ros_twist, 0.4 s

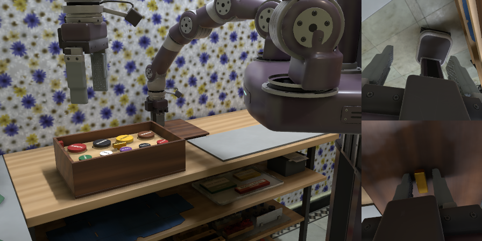R 470 -496 30, 0 1 -100, 62 -78 -1, 36. L 441 215 339, 0 0 -100, 0 -100 0, 94. Camera 176 853 484, 14 -95 -29, -99 -14 -1

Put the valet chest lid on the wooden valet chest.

right_twist: {linear: {x: -0.001, y: 0.000, z: -0.001}, angular: {x: 0.00, y: 0.00, z: 0.00}}
right_gripper: {position: 0.000}
left_twist: {linear: {x: 0.000, y: 0.000, z: 0.000}, angular: {x: 0.00, y: 0.00, z: 0.00}}
left_gripper: {position: 0.094}
